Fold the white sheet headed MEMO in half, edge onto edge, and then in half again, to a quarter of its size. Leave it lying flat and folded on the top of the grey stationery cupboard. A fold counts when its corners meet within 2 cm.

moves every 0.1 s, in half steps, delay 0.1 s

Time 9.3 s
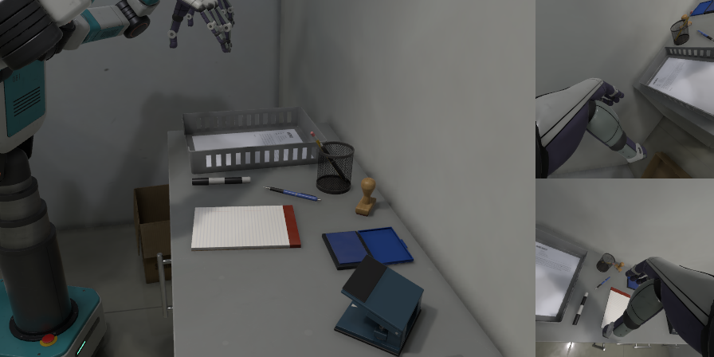C528 R465564518500600500599500484093t515490622i521603619m504605623r487605619l472601598e403543453 L459577633500600500401500516093t515510622i521397619m504395623r487394619l472398598e391583679

hold
R507516519500496500500t500504500i500497501m500496500r500496500l500498501 L503506495t500496500i500503501m500504500r500504500l500502501
R521544546500492500500t500507500i500494502m500493500r500493500l500495503 L509518489499502497500t500493500i500506502m500507500r500507500l500505503
R531562564500490500500t500510500i500491503m500490500r500490500l500493504 L516526486499504497500t500490500i500509503m500510500r500510500l500507504
R530566568500488500500t500510500i500490503m500489500r500490500l500494503 L516526486499504497500t500490500i500510503m500511500r500510500l500506503
R529564567500488500500t500505500i500498500m500498500r500495500 L515524483499504497500t500489500i500511502m500511500r500511500l501507503
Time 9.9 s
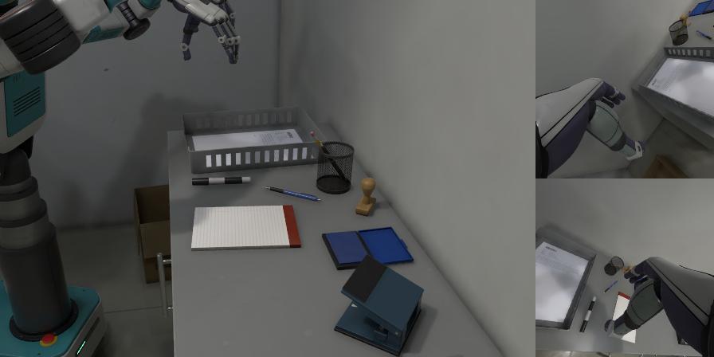C528 R470574529500600500600500490082t515499622i521596621m504597623r488596620l472596602e409547458 L462581630501600500402501518082t515501622i521404621m504404623r488403620l472404602e391585679

R529564567500488500500t501519500i500491502m500495500r500496500l501496502e535526546 L513526482499504497500t500489500i500511501m500511500r500511500l501508503
R529564567501488498500t500501500i500498501m500498500r500499500l500498501e532524543 L514528485499504497500t500490500i500511501m500511500r500511500l501509503
R530564566501488498500t500502500i500497501m500498500r500498500l500498501 L514526485499504497500t500493500i500510500m500511500r500511500l500509503
R530564566500488500500t500513499i499491501m500494500 L514524485499504497500t500494500i500511500m500511500r500511500l500510502
R530566568500488500500t500497500i500501500m500499500 L515526483t500495500i500509500m500511500r500511500l500510502
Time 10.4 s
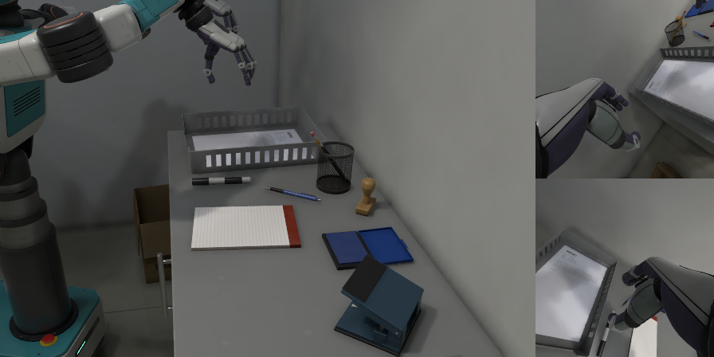C528 R478592547499600500600501502067t515508622i521589623m504591623r488591620l472591603e418555470 L466588626504600499402504521051t515487622i521421623m504421623r488421620l472417606e392588678

R529564567501488498500 L515526483499502497500t500494500i500509500m500511500r500511500l500510501
R530564566501488498500 L515526483499504497500t500493500m500505500r500506500l500509501
R527566562501488498500i500502500e518534551 L514526485499504497500t500492500i500506500m500504500r500504500
R525570558501488498500e514534549 L514526485498504496500t500492500i500503500
R521574546500490500500e511540542 L515526483499504497500t500495500
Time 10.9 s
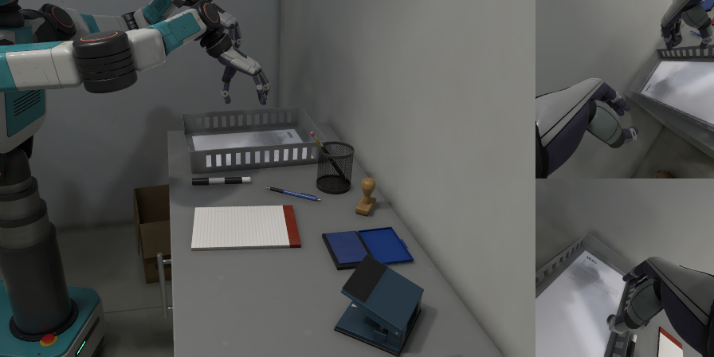C528 R487610565499600500599501513070t515505622i521590623m504590623r488591620l472591604e425565486 L470596622506600499403506524029t515477622i521433623m504433623r488433620l472431608e393592677

R517580534e508546533 L515524483499504497500t500499500i500501500l500501500
R511588521e506548525 L515526483499504497500t500495498i500503499m500502499
R504592509501500498500e501550510 L514526485499504497500t500497500i500500499m500500499
R497568501 L507516488i500499500m499500500
R497530498 L500504496m500499501
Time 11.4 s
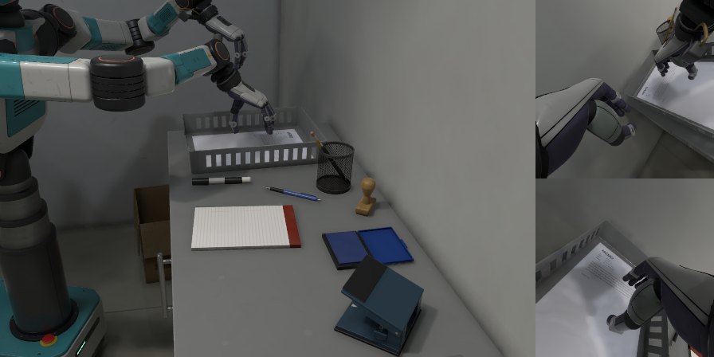C528 R490634571499600499599501517070t515505622i521590623m504590623r488591620l472591604e427577494 L475603617508600498404508528021t515471622i521435622m504434622r488433620l472432608e395597675

R499504502 L499500502
R501498503
hold
hold
hold
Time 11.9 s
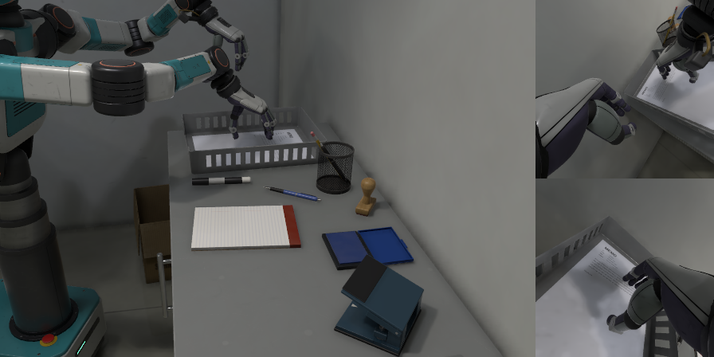C528 R490636572500600500599500517070t515505622i521590623m504590623r488591620l472591604e427580494 L475603617508600498404508528022t515471622i521434623m504434623r488433620l472432608e395598675

hold
R500498493 L501498494
R501496491 L501498494
hold
L500498500
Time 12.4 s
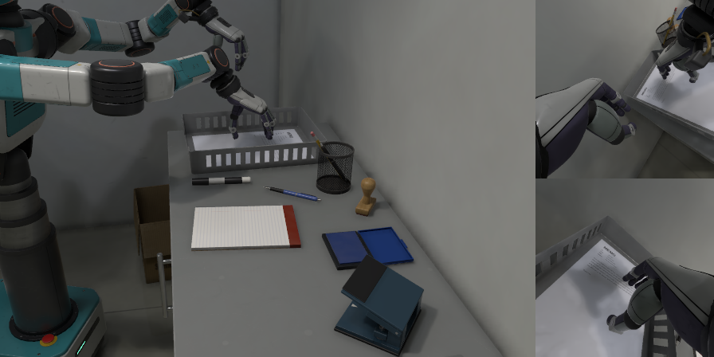C528 R490636571500600500599500517070t515505622i521590623m504590623r488591620l472591604e427579494 L475603616508600498404508528022t515471622i521434623m504434623r488433620l472432608e396598674

hold
hold
R499510502 L498500499
R498524503
R498528503
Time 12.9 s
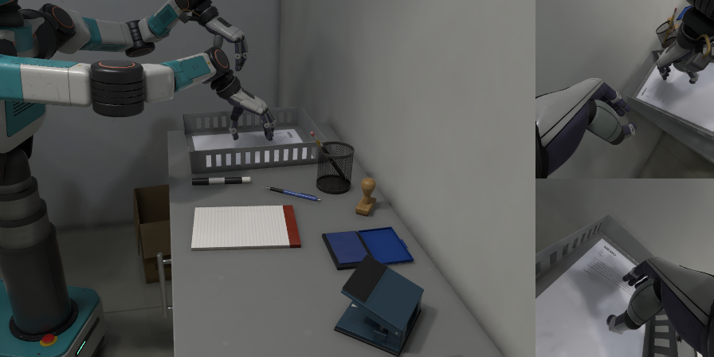C528 R490637571499600500599501517070t515505622i521590623m504590623r488591620l472591604e427580494 L475603616508600498404508528022t515471622i521434623m504434623r488433620l472432608e396598674

R501524503 L500498500
R499520502
R499518502
R500510500
Rt500501500
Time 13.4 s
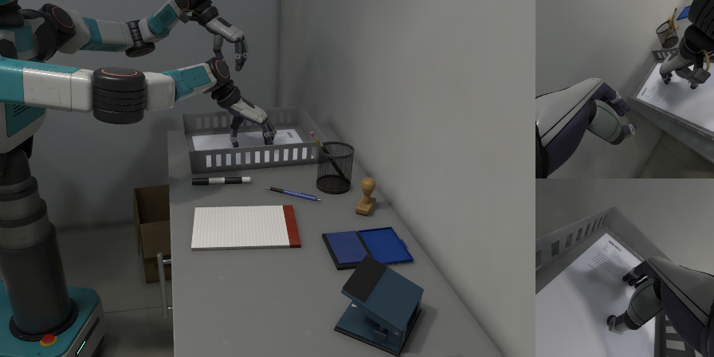C528 R490643572500600500599501517071t515504622i521590623m504590623r488591620l472591604e427584495 L475603616508600498404508528022t515471622i521434623m504434623r488433620l472432608e396598674

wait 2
Rt500504500i500498500m500498500r500499500l500498501
Rt500507500i500494500m500494500r500495500l500495502
Rt500510500i500494500m500491500r500492500l501492502
R498506499t500511500i500493500m500490500r500490500l501496501
Ri500494500m500495500r500496500l500497501
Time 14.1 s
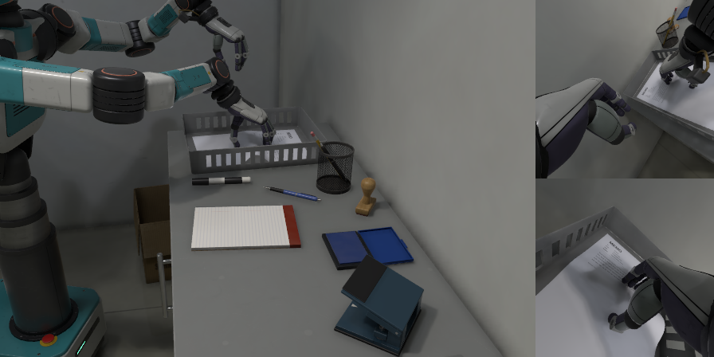C528 R490643572499600500599501517060t514509622i521584623m504585623r488585620l472584606e427584495 L475603616508600498404508528022t515471622i521434623m504434623r488433620l472432608e396598674

Rt501504500i500496500m500499500r500496500
Rt501514498i500489499m500495499r500494500l500495501
Rt503529493i500481498m500490498r500493500l500493501
Rt503535489i499478496m500487497r500494500l500492501
R498504499t502520494i499487498m500490499r500494500l500493501
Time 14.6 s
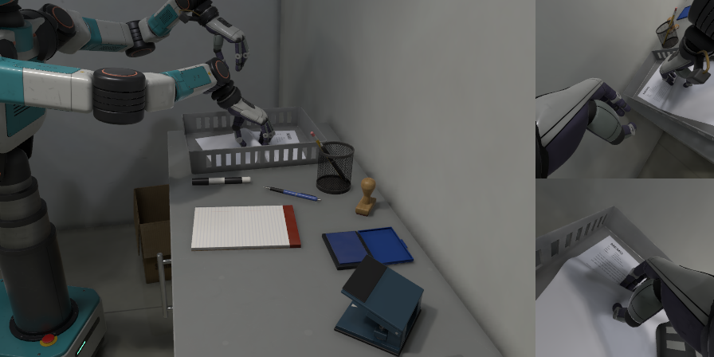C528 R490643572500600500599500517025t516531619i521567622m504575621r488575620l472578607e427584495 L475603616508600498404508528022t515471622i521434623m504434623r488433620l472432608e396598674

Rt500502500m500493500r500493500l500493501
Rt499488506i501501502m500497502r500492500l500492500 L500498500
Rt498482507i501505502m500499502r500491500l500491500
Rt498485505i501505502r500493500l501493500 L500500500
R497502501t499492502i500503501m500500501r500494500l501495500 Li500492500m500492499r500490500l501486498
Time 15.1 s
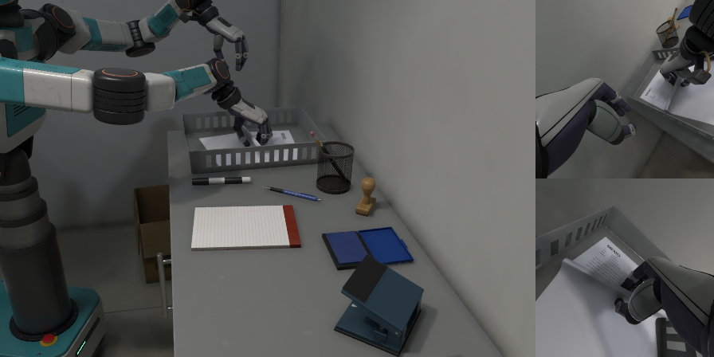C528 R490643572500600500599500517018t516531620i521561622m504566622r488564620l472566608e427584495 L475603616508600498404508528022t515471622i521434623m504434623r488433620l472432608e396598674

Rt499495501m500500501 L500500500i499484501m500487502r501484502l502486498
R498504499l500498500 Li500484501m500484503r501484501l502486498
Rm500500501 L498498499i501485500m500484502r500484500l500489497
Rt500498501 Li502492499m501484500r498484499l498493498
Li501493499m501483499r498484498l497495498
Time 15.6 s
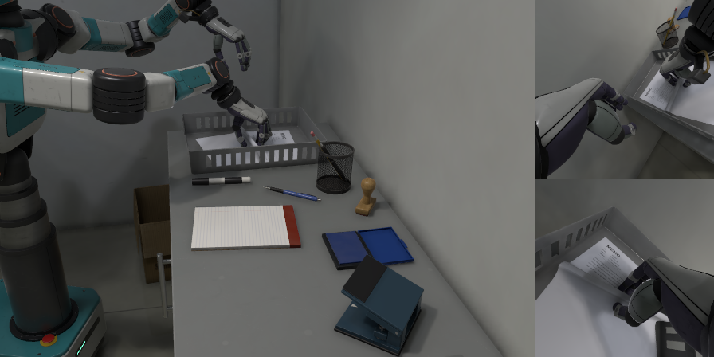C528 R490643572500600500599500517024t515526621i521563623m504566622r488559620l473561608e427584495 L475603616508600498404509528042t515471622i521414623m504414626r488412621l473413605e396598674

L500500500i501493498m500483498r498484497l497495498
Rt500499500i500499500l500499500 Li501490498m500484497r498484495l497491497
Rm500499500r500499500 Li501489498m500484496r498485494l497489495
Li501488497m500484495r499485493l498491496
Lm500484494r499486492
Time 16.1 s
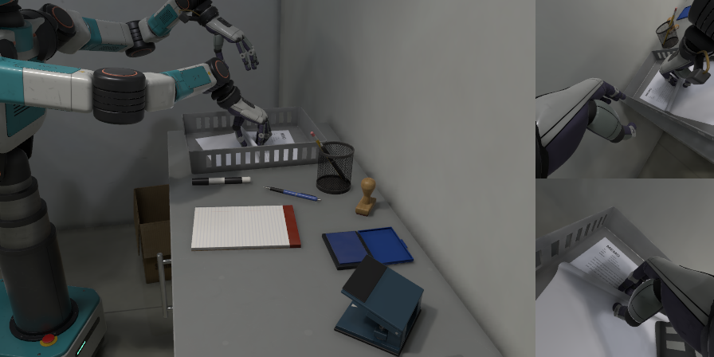C528 R490643572500600500599500517023t515526621i521563623m504565623r488559620l472560608e427584495 L475603616508600498404509528062t515471622i523400620m505388622r485387615l469401600e396598674

Li500494498m500485493r499486491l499495497
Li500494497m500485491r499487490l499496497
Li500494497m500486490r499487489l499496497
Li501494497m500486489r499488489l499496497
L495498504i501494497m500488490r499491491l498494495
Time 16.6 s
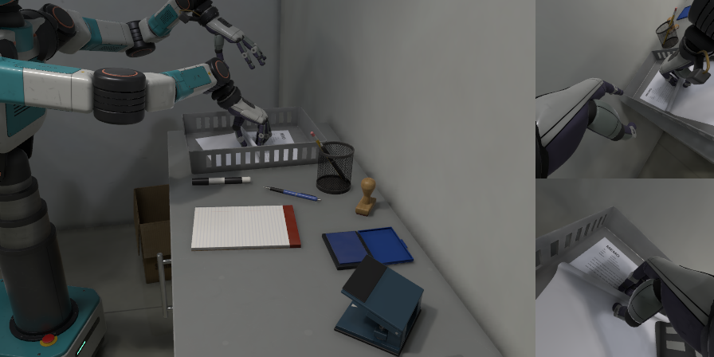C528 R490643572500600500599500517023t515525621i521562623m504565622r488558620l473560608e427584495 L475603616508600498404508528079t515471622i524389616m505364609r483365600l467394596e396598674

L497500505i501494497m500492493l498493494
R500504500t500500501 L498500503i500494496m500494494l498493494
L499500502i500494496m500495495l497493493
Li500494496l498494494
R500506500 Li501495496r500500499
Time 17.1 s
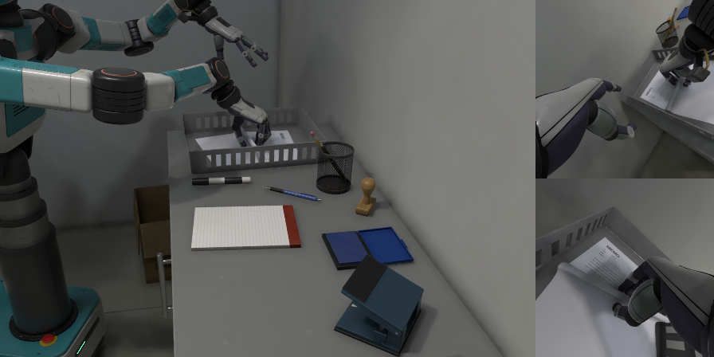C528 R490643572500600500599500517023t515525622i521562623m504564622r488558620l473560608e427584495 L474603617508600498404509528091t515471622i524380611m505351598r482358593l463384586e395598674

Ri500487497m500491499r501488495 Li501495496l499497496
R498506499t500501500i500488497m501486494 Li501495496r500501500l499497496
Rm501486493r501490495 Li500495495r500500501l499498497
Ri500499500m501486492r501494496 Li500495495
Ri500502500r501496496 Li500495495
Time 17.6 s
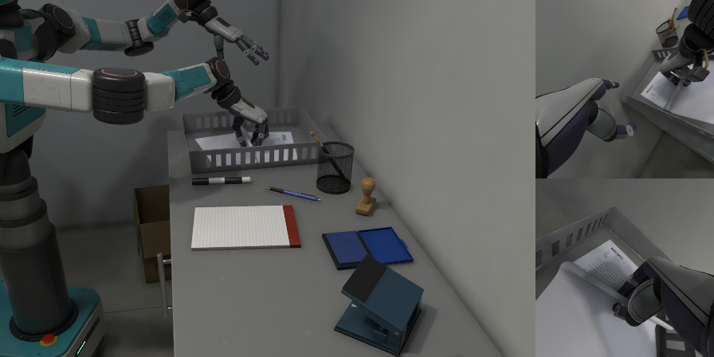C528 R490643572499600500599501517010t515525622i521551620m505550617r489547615l473560608e427584495 L474603617508600498404509528093t515471622i525372605m505350597r483359593l462379581e395598675

Rr500497497 Li501493493
Li501491490r500500499
Ll500500501
Li501496495
hold
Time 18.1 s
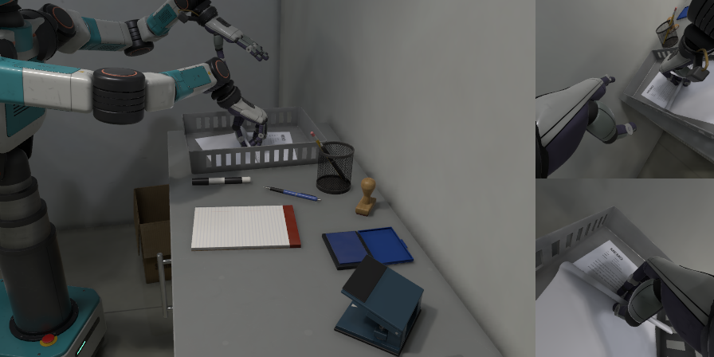C528 R490643572499600500599501517007t515526622i521552620m505543613r489543611l473560608e427584495 L474603617508600498404509528093t515471622i526361593m505350597r482358593l462379581e395598675

hold
hold
Ll500500499
R500502500
R500496500
R500482500e500484496
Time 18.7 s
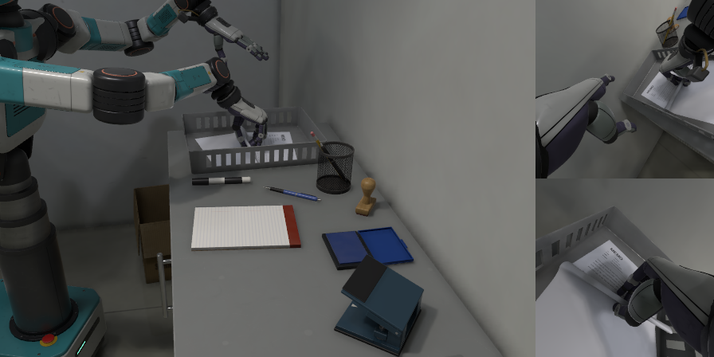C528 R490643572499600500599501517007t515526622i521552620m505543613r489543611l472560608e427584495 L474603617508600498404508528093t515471622i527360592m505350597r482358593l462379581e395598675

R498460499e501472494 L500498500
R500444500e500468493
R502438501501500498500e500468496
R507434500501498491500
R517432499503496480500 L501500498
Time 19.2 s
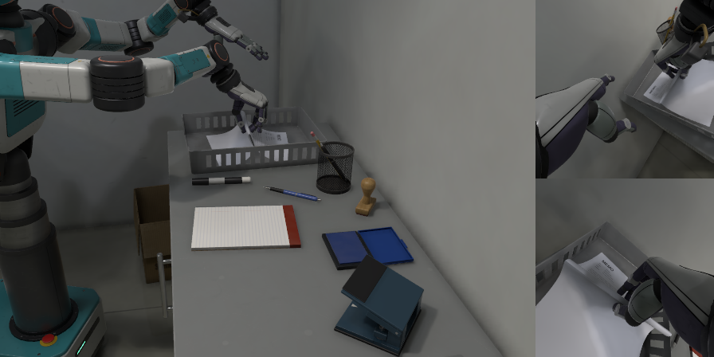C528 R490630572501600500598499517007t515526622i521552620m505543613r489543611l472560608e427578494 L474603617508600498404509528093t515471622i527360592m505350597r482358593l462379581e395598675

R523432500506496475500
R527436503507496474500
R528454504506498471500
R530474505507500467500e498496492
R531490507506500464500e499510494
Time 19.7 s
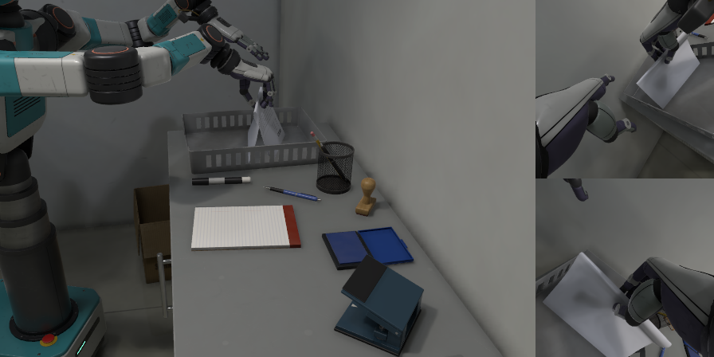C528 R499615573526597505595474519007t515526622i521552620m505543613r489543611l472560608e427572490 L475603617508600498404508528093t515471622i527360592m505350597r482358593l462379581e395598674

R531496510508498465500
R532502508508500465500
R533502507508500465500
R522504507507500467500
R506510501506500471500
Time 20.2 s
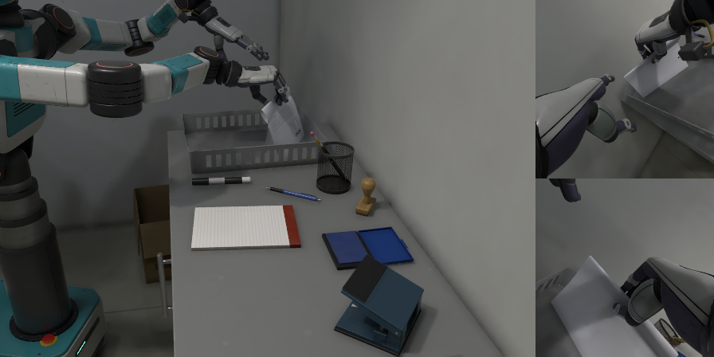C528 R509614575556582511581443517007t515526622i521552620m505543613r489543611l472560608e427579490 L475603617508600498404509528093t515471622i527360592m505350597r482358593l462379581e395598675

R485514498505500477500e496532488
R467516493504500486500e494520480
R456518491
R454524488
R453530489503498502500
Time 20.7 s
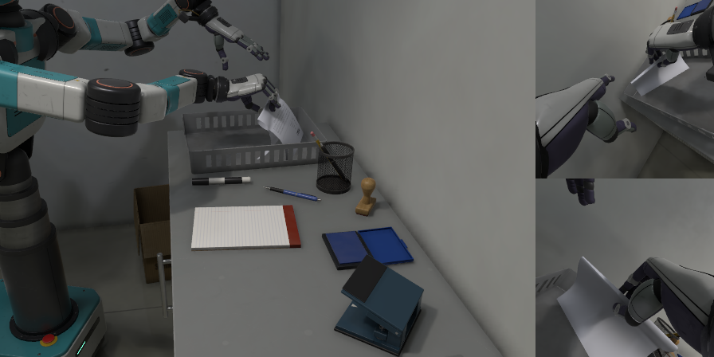C528 R502618574567573514572432515007t515526622i521552620m505543613r489543611l472560608e425587486 L475603617508600498404508528093t515471622i527360592m505350597r482358593l462379581e395598675

R461538490507498504500 L500498500
R472544492510498506500e491526480
R480544494515496510500
R483542497518496509500
R485542493522496509500
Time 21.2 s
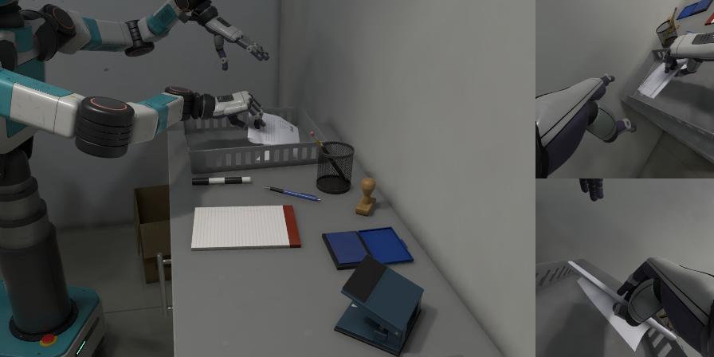C528 R494629572562575523575435510007t515526622i521552620m505543613r489543611l473560608e422595480 L475603617508600498404508528093t515471622i527360592m505350597r482358593l462379581e395598674

R489534495520498506500
R495516497
R498504499502500501500
hold
hold
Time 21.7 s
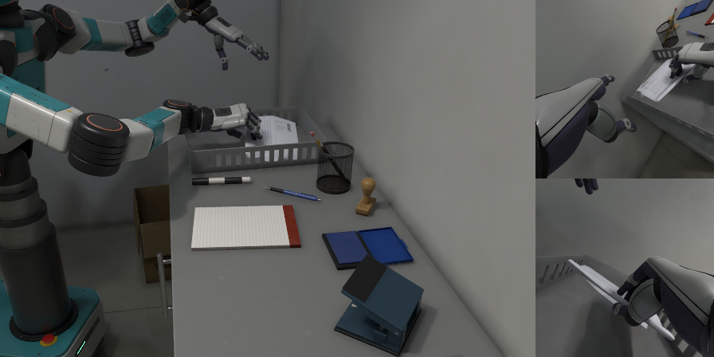C528 R492635571559574532577437504007t515526622i521552620m505543613r489543611l472560608e419602477 L475603617508600498404508528093t515471622i527360592m505350597r482358593l462379581e395598675

hold
L500500500
R498498503
R499498506
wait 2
R498500499
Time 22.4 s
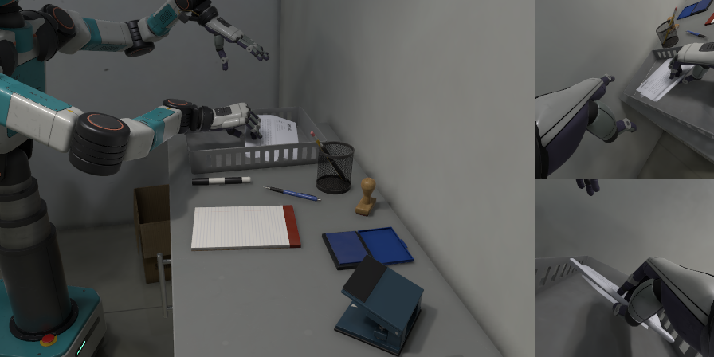C528 R492635572559574532577437504007t515526622i521552620m505543613r489543611l472560608e419602478 L475603617508600498404508528093t515471622i527360592m505350597r482358593l462379581e395598674

hold
hold
hold
hold
R500500500
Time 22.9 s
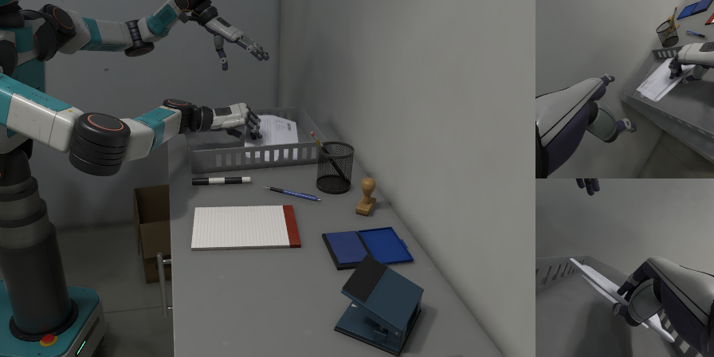C528 R491635572559574532577437504007t515526622i521552620m505543613r489543611l473560608e419602478 L474603617508600498404508528093t515471622i527360592m505350597r482358593l462379581e395598675

R501500498
L498498499
hold
hold
hold
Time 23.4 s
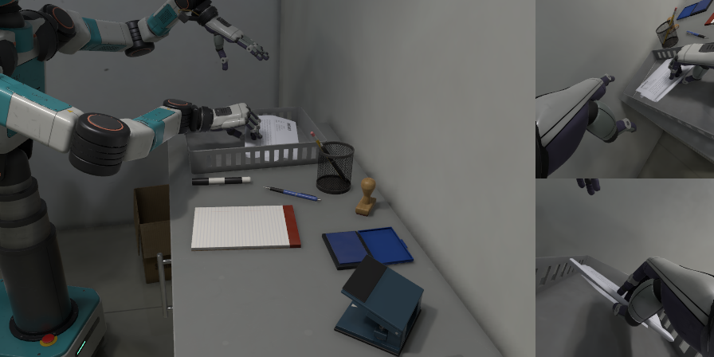C528 R492635572559574532577437504007t515526622i521552620m505543613r489543611l472560608e419602478 L475603617508600498404508528093t515471622i527360592m505350597r482358593l462379581e396598674

R502478504493500496500e508476505
R508456505485500493500e515458510
R510448506484500492500e514456511
R511452505484500492500e513460510 L500500500
R514450504487500494500e513458513
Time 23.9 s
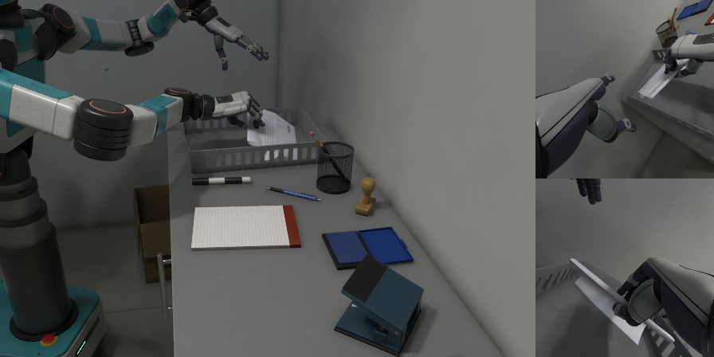C528 R494627573563574524574434510007t515526622i521552620m505543613r489543611l472560608e422596479 L475603617508600498404509528093t515471622i527360592m505350597r482358593l462379581e395598675

R517452506490500496500
R520452506492500497500
R520454506493500496500
R520454506493500496500
R518458504495500497500
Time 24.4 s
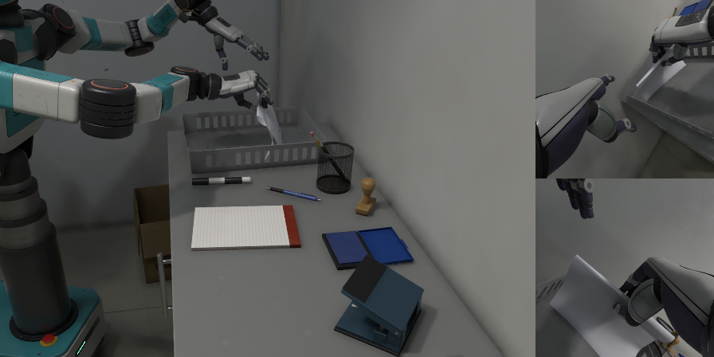C528 R499614574565573518572432516007t515526622i521552620m505543613r489543611l472560608e424586482 L475603617508600498404508528093t515471622i527360592m505350597r482358593l462379581e395598675

R512472503e505476508
Re502486504
hold
R498498499500500500500
R500500500
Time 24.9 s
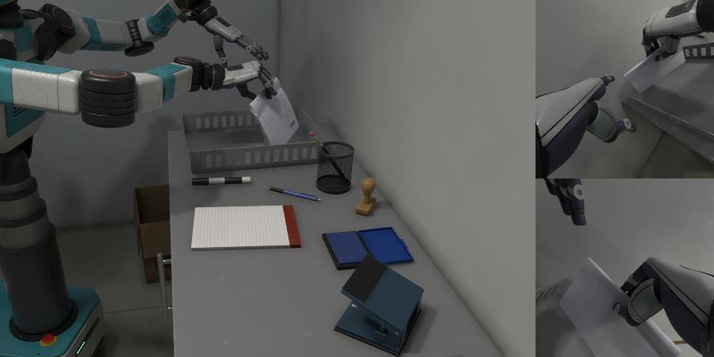C528 R501609574566573517571432517007t515526622i521552620m505543613r489543611l472560608e425581484 L474603617508600498404509528093t515471622i527360592m505350597r482358593l462379581e395598674

hold
R499498502
hold
hold
hold
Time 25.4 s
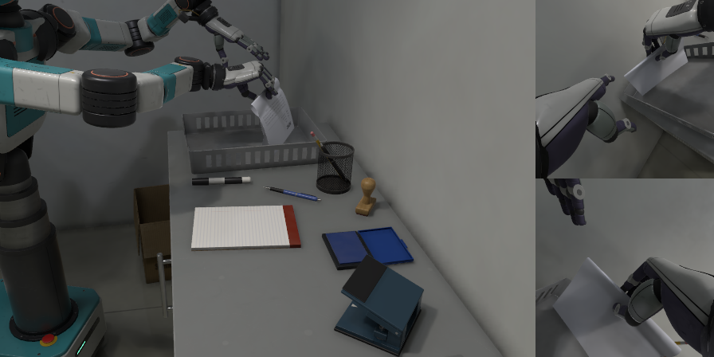C528 R501609574566573516571432517007t515526622i521552620m505543613r489543611l472560608e425581484 L475603617508600498404508528093t515471622i527360592m505350597r482358593l462379581e395598675

hold
hold
hold
hold
hold
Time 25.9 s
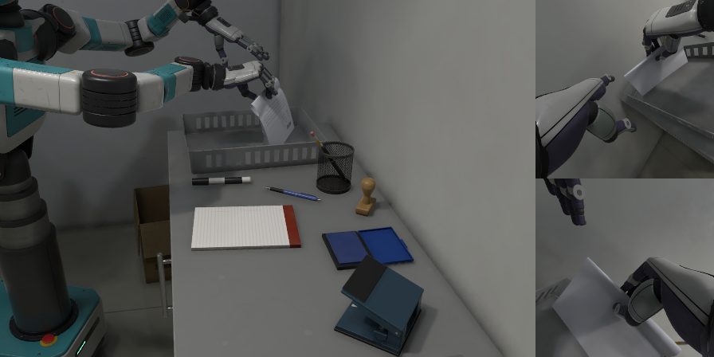C528 R501609575566573517571432517007t515526622i521552620m505543613r489543611l472560608e425581484 L475603617508600498404508528093t515471622i527360592m505350597r482358593l462379581e395598675

hold
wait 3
Rm500501501r500501501
hold
hold
hold
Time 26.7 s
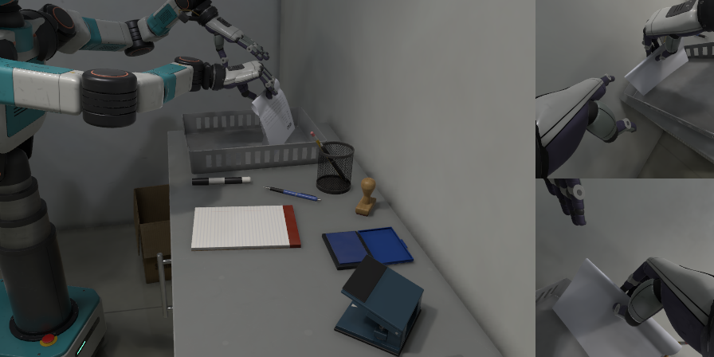C528 R501609574566573517571432517007t515526622i521553620m505544614r489544612l473560608e425581484 L475603617508600498404508528093t515471622i527360592m505350597r482358593l462379581e395598675

hold
hold
hold
R498498499
hold
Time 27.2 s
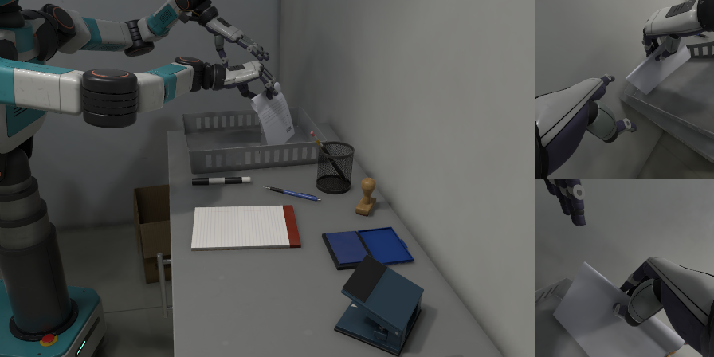C528 R501609575566573517571432518007t515526622i521553620m505544614r489544612l473560608e425581484 L475603617508600498404508528093t515471622i527360592m505350597r482358593l462379581e395598675

R500500496
hold
hold
hold
hold
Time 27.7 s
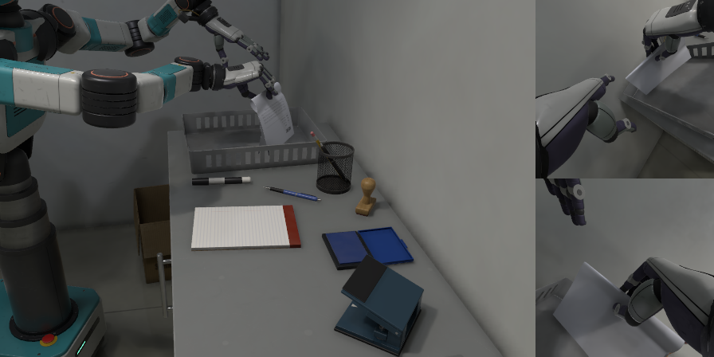C528 R501609574566573516571432517007t515526622i521553620m505544614r489544612l473560608e425582484 L475603617508600498404508528093t515471622i527360592m505350597r482358593l462379581e396598674

hold
hold
Rm500497497r501496496
hold
hold
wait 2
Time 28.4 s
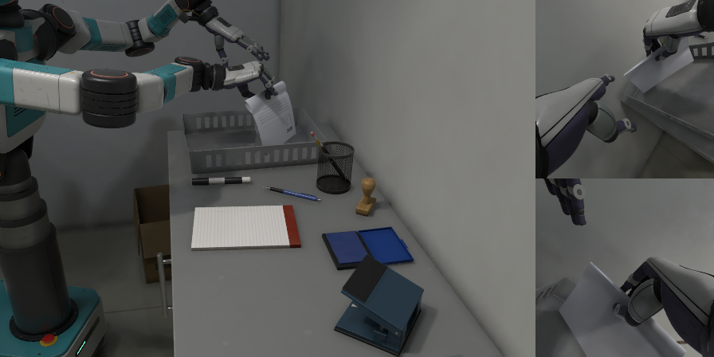C528 R501609574566573516571432517006t515526622i521553620m505541611r490540608l473560608e425582484 L475603617508600498404508528093t515471622i527360592m505350597r482358593l462379581e396598674

hold
hold
hold
hold
hold
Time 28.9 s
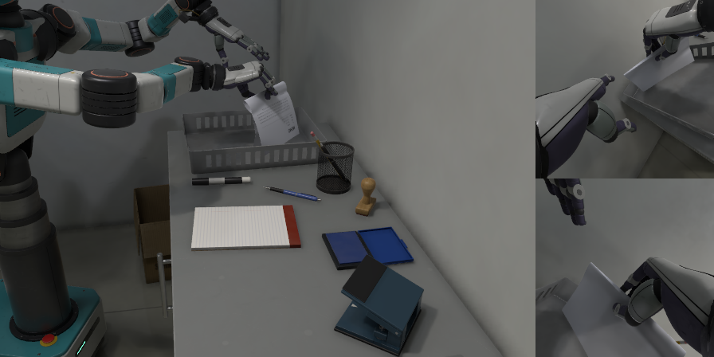C528 R501609574566573516571432517006t515526622i521553620m505541611r490540608l473560608e425582484 L475603617508600498404508528093t515471622i527360592m505350597r482358593l462379581e396598674

hold
R496498502
hold
R499500502 L499500502
R499500502
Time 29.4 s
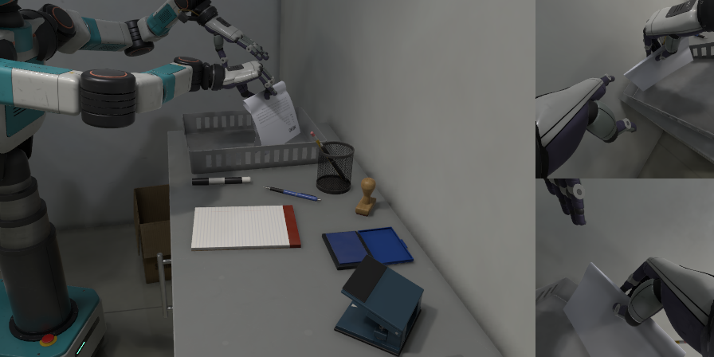C528 R501609574566573516571432517006t515526622i521553620m505541611r490540608l473560608e425582484 L475603617508600498404509528093t515471622i527360592m505350597r482358593l462379581e395598674

hold
hold
R500498500
R498498499
R504498500499494494500
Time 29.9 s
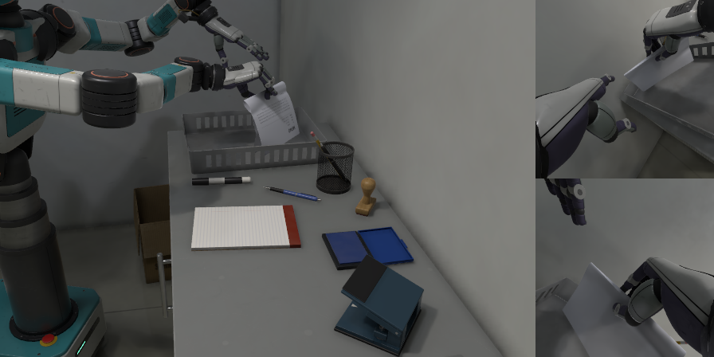C528 R501609574566573517571432517006t515526622i521553620m505541611r490540608l473560608e425582484 L475603617508600498404508528093t515471622i527360592m505350597r482358593l462379581e395598675

R512496503500484486500
R518498502499478478500
R518498502500476477500
R518496504500476477500
R518498504500476477500
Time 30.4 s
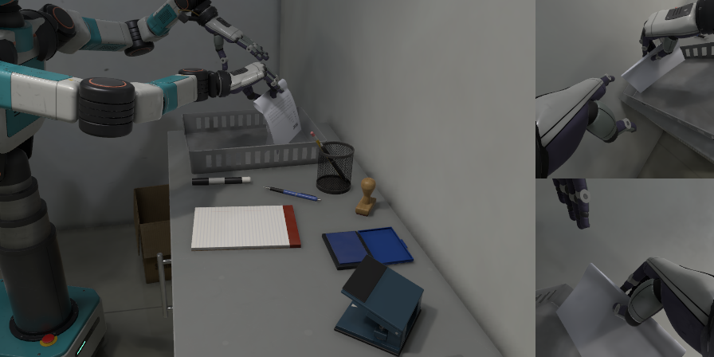C528 R505609576573564526558423527006t515526622i521553620m505541611r490540608l473560608e424586480 L475603617508600498404508528093t515471622i527360592m505350597r482358593l462379581e395598675

R515500502499478478500e492530490
R509506501499482483500
R498514499500488488500
R486522496
R475526494
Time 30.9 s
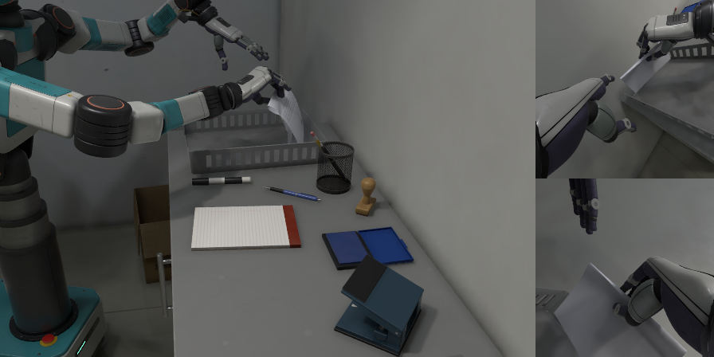C528 R508610577577551539538415537006t515526622i521553620m505541611r490540608l473560608e422594478 L475603617508600498404508528093t515471622i527360592m505350597r482358593l462379581e395598675

R467526493
R465524492e490512482
R466524490
R475516494
hold
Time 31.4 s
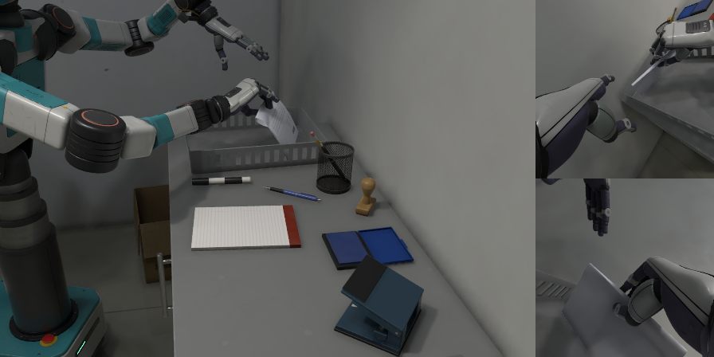C528 R500617575577550540537415536006t515526622i521553620m505541611r490540608l473560608e419599474 L475603617508600498404508528093t515471622i527360592m505350597r482358593l462379581e395598675

R498500499
R498498499
L500498500
R501500498
hold
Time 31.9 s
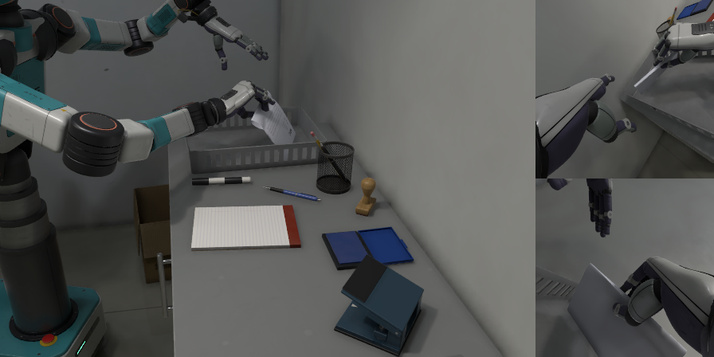C528 R498618575577550540537415536006t515526622i521553620m505541611r490540608l473560608e418600473 L474603617508600498404508528093t515471622i527360592m505350597r482358593l462379581e395598675

R502500497
hold
hold
L498498499
hold
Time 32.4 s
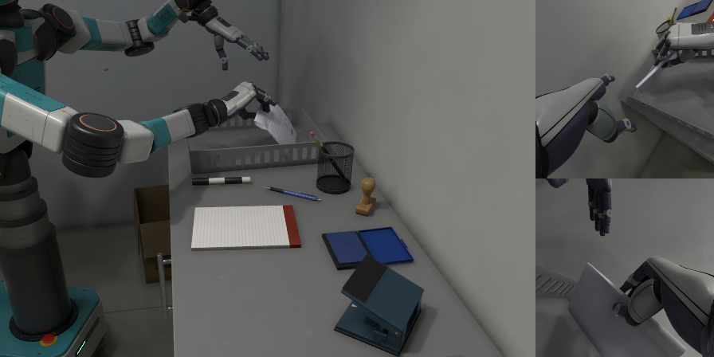C528 R499618574577551540537415536006t515526622i521553620m505541611r490540608l473560608e418600473 L475603617508600498404508528093t515471622i527360592m505350597r482358593l462379581e395598674

hold
L499500502
hold
hold
hold
hold
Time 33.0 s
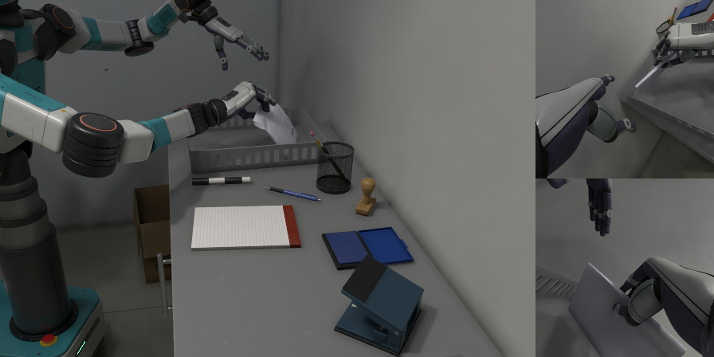C528 R499618574577551540537415536006t515526622i521553620m505541611r490540608l473560608e418601473 L475603617508600498404509528093t515471622i527360592m505350597r482358593l462379581e395598675

hold
R483502504500494504500
R469504509498488511500
R465510507499492513500
R467514503502500515500e501486491
R471520498504508519500e501488494
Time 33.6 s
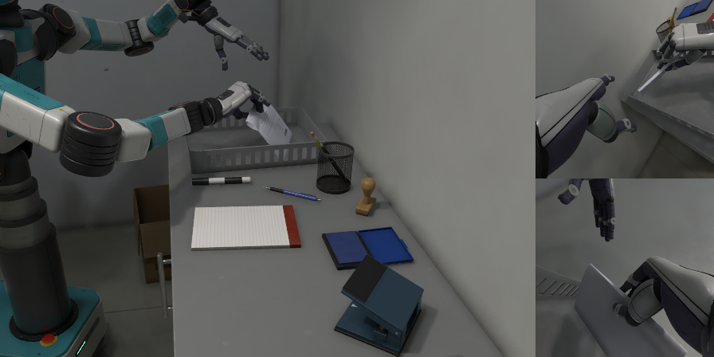C528 R494620575571556543541417539006t515526622i521553620m505541611r490540608l473560608e418599471 L475603617508600498404508528093t515471622i527360592m505350597r482358593l462379581e395598675

R474520493506512520500e499494497
R484514495503508514500e498500499
hold
R497500501
L500500500
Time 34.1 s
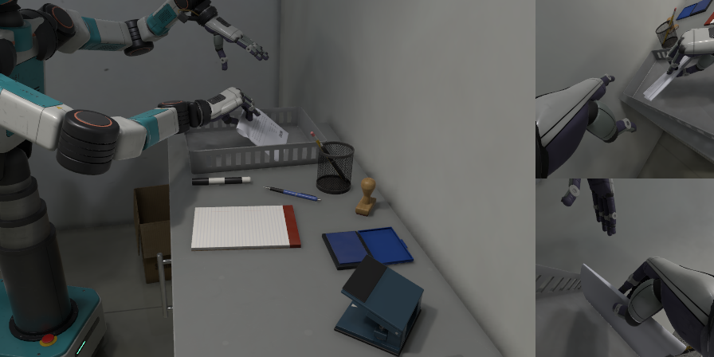C528 R488624574566563541554422533006t515526622i521553620m505541611r490540608l473560608e417598470 L474603617508600498404509528093t515471622i527360592m505350597r482358593l462379581e395598674

L500498500
L500498500
R499498502
R498496503
R497496501
